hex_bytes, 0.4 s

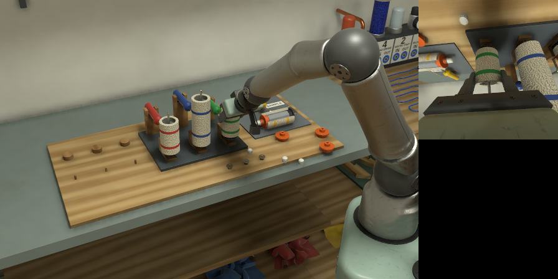R 56 703 1230, -29 72 64, -91 0 -41, 55. Base. Camera 825, -1 54 84, 100 1 0

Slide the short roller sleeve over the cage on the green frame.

8217FA8298008008008BA800800800
